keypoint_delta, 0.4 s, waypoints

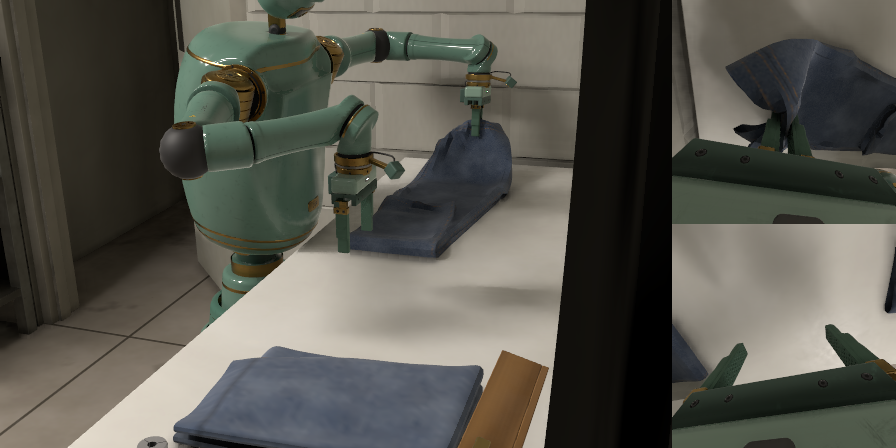R 15 551 1495, -1 100 -1, -36 -1 -93, 110. L 355 567 2303, -5 99 -13, -36 -14 -92, 11. Base. Camera 700, -1 33 94, 100 4 0

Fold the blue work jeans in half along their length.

R500500500 L499495496502500503498499495
